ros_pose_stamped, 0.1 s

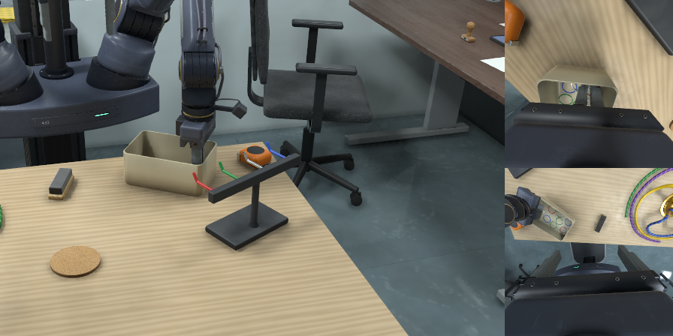R 444 -44 347, 0 0 -100, 0 -100 0, 110. L 537 168 50, 1 0 -100, 78 -63 0, 5. Camera 1749 -354 782, -77 42 -48, 45 89 5
right_pose: {position: {x: 0.4437, y: -0.0442, z: 0.3472}, orientation: {x: 1.000, y: 0.000, z: -0.001, w: 0.000}}
right_gripper: {position: 0.1100}
left_pose: {position: {x: 0.5372, y: 0.1681, z: 0.0505}, orientation: {x: 0.903, y: 0.430, z: 0.003, w: 0.001}}
left_gripper: {position: 0.0050}

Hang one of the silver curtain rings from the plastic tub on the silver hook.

right_pose: {position: {x: 0.4435, y: -0.0441, z: 0.3472}, orientation: {x: 1.000, y: 0.000, z: -0.001, w: 0.000}}
left_pose: {position: {x: 0.5381, y: 0.1684, z: 0.1007}, orientation: {x: 0.903, y: 0.430, z: 0.002, w: 0.000}}
left_gripper: {position: 0.0000}
